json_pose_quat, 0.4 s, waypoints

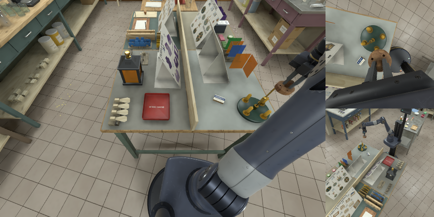R 516 -284 1165, 1 1 -100, -76 -65 -1, 18. Base. Camera 9 167 1590, 53 12 -84, 21 -98 0
{"arm": {"position": [0.516, -0.284, 1.165], "rotation": [0.006, -0.907, 0.421, -0.002], "gripper": 0.018}, "base": [0.000, 0.000, 0.000]}

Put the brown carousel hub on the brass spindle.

{"arm": {"position": [0.517, -0.285, 1.164], "gripper": 0.000}, "base": [0.006, -0.018, 0.007]}
